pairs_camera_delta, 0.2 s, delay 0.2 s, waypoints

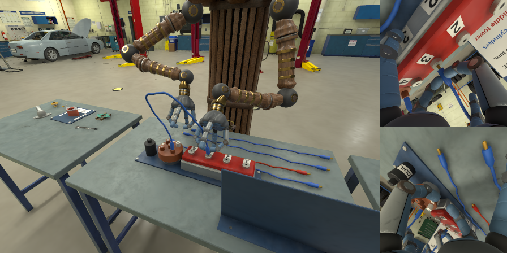R -53 10 951, -11 99 0, 97 11 -23, 27, tips 0 -23 163, 146 0 157, 0 23 163, -142 0 161. L 76 105 741, -24 94 -24, 93 15 -34, 10, tips 0 14 162, 116 0 177, 0 -15 163, -116 0 176. Base. Camera 592, -2 -86 -51

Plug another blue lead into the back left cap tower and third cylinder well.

R: position x=+0 y=+0 z=+0 grip=-1 thumb thumb_x=+0 thumb_y=+0 thumb_z=+0 index index_x=+0 index_y=+0 index_z=+0 middle middle_x=+0 middle_y=+0 middle_z=+0 ring ring_x=-3 ring_y=+0 ring_z=-3 | L: position x=+1 y=+1 z=+4 rotation rx=+0.0 ry=+0.2 rz=+0.1 grip=-10 thumb thumb_x=+0 thumb_y=-14 thumb_z=-12 index index_x=+0 index_y=+0 index_z=+0 middle middle_x=+0 middle_y=+23 middle_z=-20 ring ring_x=-1 ring_y=+0 ring_z=+0 | base forward=+0 left=+0 turn_left=+0.0
